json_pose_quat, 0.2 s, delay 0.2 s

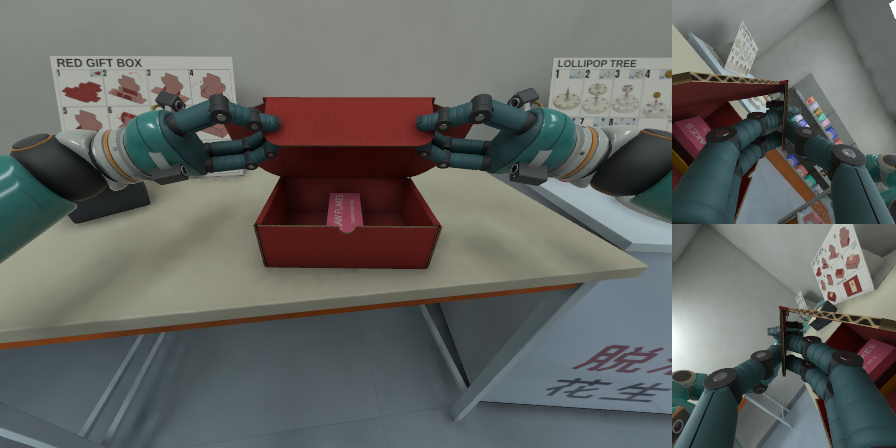R 480 -109 182, 15 98 13, 64 0 -77, 0, tips 0 -8 146, 12 7 146, -12 6 147. L 481 80 182, 18 -97 15, -63 0 77, 0, tips 0 7 145, 12 -7 146, -12 -6 146. Base. Head 0 35. Camera 195 0 242, 82 0 -57, 0 -100 0
{"right": {"position": [0.480, -0.109, 0.182], "rotation": [0.687, -0.636, -0.175, -0.307], "gripper": 0.000, "thumb": [0.000, -0.008, 0.146], "index": [0.012, 0.007, 0.146], "middle": [-0.012, 0.006, 0.147]}, "left": {"position": [0.481, 0.080, 0.182], "rotation": [0.689, 0.634, -0.160, 0.313], "gripper": 0.000, "thumb": [0.000, 0.007, 0.145], "index": [0.012, -0.007, 0.146], "middle": [-0.012, -0.006, 0.146]}, "base": [0.000, 0.000, 0.000], "head": [-0.001, 0.610]}

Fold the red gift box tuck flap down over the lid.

{"right": {"position": [0.485, -0.110, 0.188], "rotation": [0.696, -0.654, -0.130, -0.265], "thumb": [0.000, 0.006, 0.139], "index": [0.012, -0.001, 0.142], "middle": [-0.012, -0.005, 0.142]}, "left": {"position": [0.485, 0.080, 0.190], "rotation": [0.697, 0.652, -0.120, 0.273], "thumb": [0.000, -0.005, 0.139], "index": [0.012, 0.003, 0.143], "middle": [-0.012, 0.004, 0.142]}}
